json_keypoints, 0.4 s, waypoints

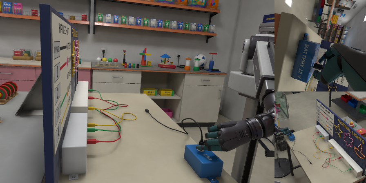R 536 282 68, 45 -75 -49, 87 49 5, 9, tips 15 27 121, 15 69 123, 7 33 77, -8 28 69, -18 31 60. Base. Camera 934 773 363, -31 -92 -23, -95 30 7
{"arm": {"points": [482.5, 371.4, 127.2, 524.0, 274.8, 67.5, 549.0, 289.1, 68.8], "thumb": [14.8, 27.2, 121.1], "index": [14.9, 69.1, 123.0], "middle": [7.0, 33.1, 77.1], "ring": [-7.8, 28.5, 69.2], "little": [-17.8, 30.5, 60.2]}, "base": [0.0, 0.0, 0.000]}

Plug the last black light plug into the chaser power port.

{"arm": {"points": [476.0, 382.0, 132.1, 515.8, 284.5, 72.3, 544.2, 300.6, 73.8], "thumb": [14.8, 25.2, 122.1], "index": [14.5, 70.2, 122.6], "middle": [6.3, 35.4, 85.1], "ring": [-8.3, 31.4, 77.6], "little": [-17.8, 31.8, 70.7]}}
